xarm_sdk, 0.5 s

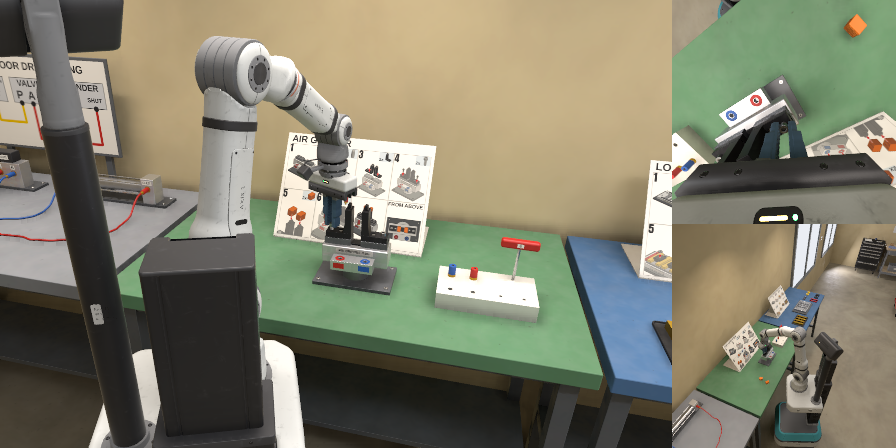R 388 -244 147, 0 0 -100, 75 66 0, 12. Base. Camera -727 -76 678, 89 -14 -43, -15 -99 2
arm.set_servo_cartesian([387.9, -243.6, 146.9, -179.7, 0.1, 131.6])
arm.set_gripper_position(90)
base.move(0.0, 0.0, 0.0)

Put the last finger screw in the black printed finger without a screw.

arm.set_servo_cartesian([387.6, -242.8, 141.0, -179.7, 0.2, 125.4])
arm.set_gripper_position(2)
base.move(0.2, 0.0, 0.0)
